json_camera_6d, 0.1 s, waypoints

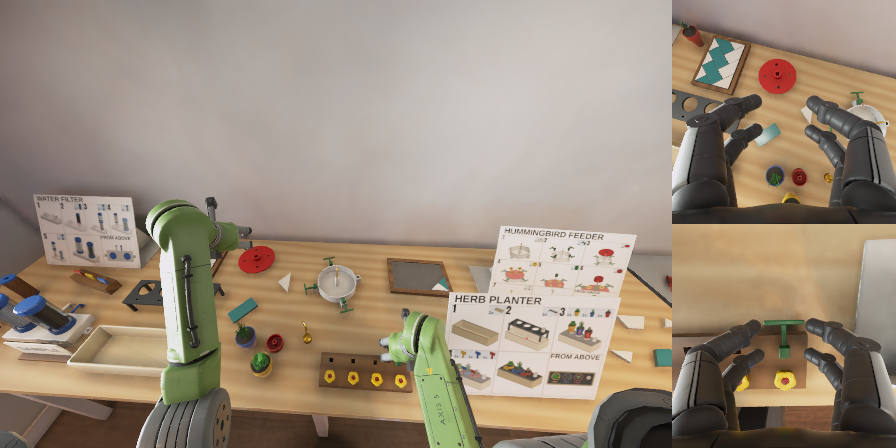R 184 379 657, 1 61 79, 100 3 -4, 46, tips 18 -31 147, 18 30 147, -18 31 146, -18 -31 146. L -284 50 616, -11 18 98, 98 -12 14, 46, tips 18 31 147, 18 -31 147, -18 -33 147, -18 33 147. Base. Camera 765, 0 -76 -65
{"right": {"position": [0.184, 0.379, 0.657], "rotation": [0.052, -0.794, 0.606, 0.999, 0.033, -0.043], "gripper": 0.046, "thumb": [0.018, -0.031, 0.147], "index": [0.018, 0.030, 0.147], "middle": [-0.018, 0.031, 0.146], "ring": [-0.018, -0.031, 0.146]}, "left": {"position": [-0.284, 0.050, 0.616], "rotation": [-0.145, -0.977, 0.159, 0.983, -0.123, 0.137], "gripper": 0.046, "thumb": [0.018, 0.031, 0.147], "index": [0.018, -0.031, 0.147], "middle": [-0.018, -0.033, 0.147], "ring": [-0.018, 0.033, 0.147]}, "base": [0.000, 0.000, 0.000]}

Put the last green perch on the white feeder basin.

{"right": {"position": [0.184, 0.385, 0.662], "rotation": [0.061, -0.795, 0.603, 0.998, 0.040, -0.049], "gripper": 0.045, "thumb": [0.018, -0.031, 0.147], "index": [0.018, 0.030, 0.147], "middle": [-0.018, 0.030, 0.146], "ring": [-0.018, -0.032, 0.146]}, "left": {"position": [-0.284, 0.050, 0.616], "rotation": [-0.140, -0.977, 0.159, 0.984, -0.119, 0.134], "gripper": 0.046, "thumb": [0.018, 0.031, 0.147], "index": [0.018, -0.031, 0.147], "middle": [-0.018, -0.032, 0.147], "ring": [-0.018, 0.033, 0.146]}, "base": [0.001, 0.000, 0.000]}
